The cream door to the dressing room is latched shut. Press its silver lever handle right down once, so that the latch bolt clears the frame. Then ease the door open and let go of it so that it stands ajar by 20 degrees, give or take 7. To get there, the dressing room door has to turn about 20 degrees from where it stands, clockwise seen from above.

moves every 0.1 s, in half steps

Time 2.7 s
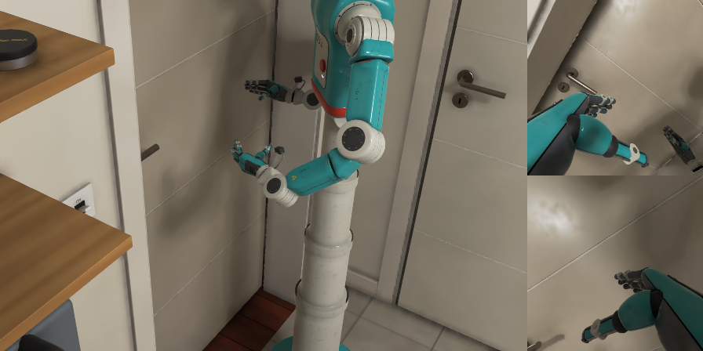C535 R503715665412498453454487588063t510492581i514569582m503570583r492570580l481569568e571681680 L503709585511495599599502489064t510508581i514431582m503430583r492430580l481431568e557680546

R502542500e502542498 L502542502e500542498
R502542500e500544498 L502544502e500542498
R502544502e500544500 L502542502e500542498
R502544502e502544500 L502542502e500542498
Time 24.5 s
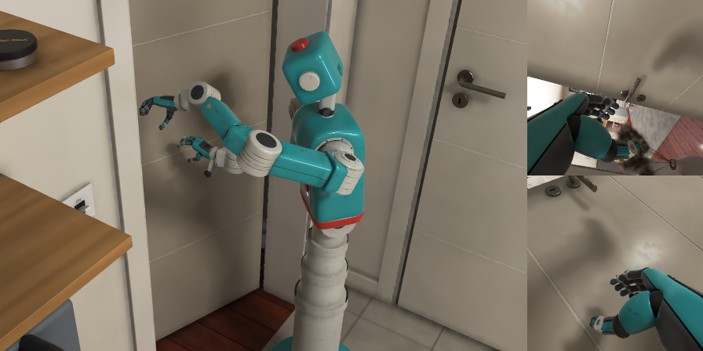C535 R454773673427558537449418527043t509504582i515557583m503556583r492556580l482558572e539775674 L441711615448585495574542447044t510496582i514442582m502442583r491442581l482442572e507703568

R521500481t501501500i499499499
R511500490
R505498495
hold
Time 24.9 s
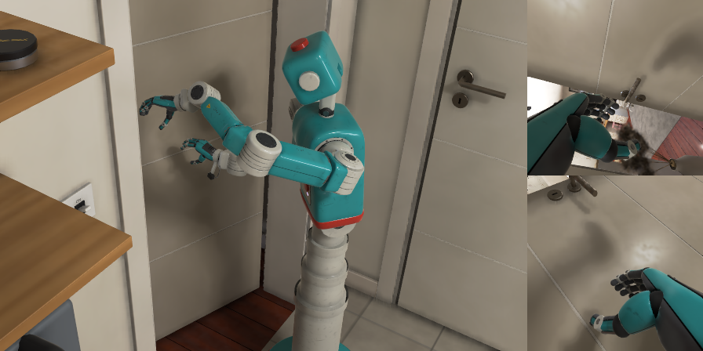C535 R456773671427558537449418527041t510505582i514556582m503556583r492556581l482558572e541775673 L441711615448585495574542447044t510496582i514442582m502442583r491442581l482442572e507703568

hold
hold
hold
hold
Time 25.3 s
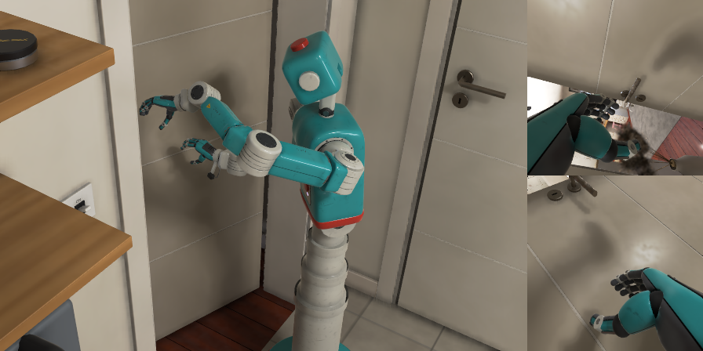C535 R456773671427558537449418527041t510505582i514556582m503556583r492556581l482558572e541775673 L441711615448585495574542447044t510496582i514442582m502442583r491442581l482442572e507703568

hold
hold
hold
hold
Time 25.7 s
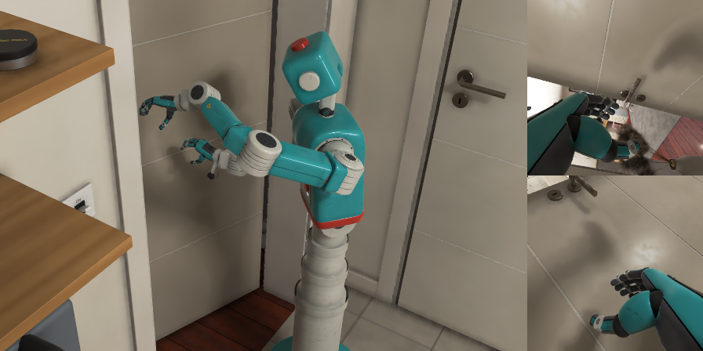C535 R456773671427558537449418527041t510505582i514556582m503556583r492556581l482558572e541775673 L441711615448585495574542447044t510496582i514442582m502442583r491442581l482442572e507703568

done
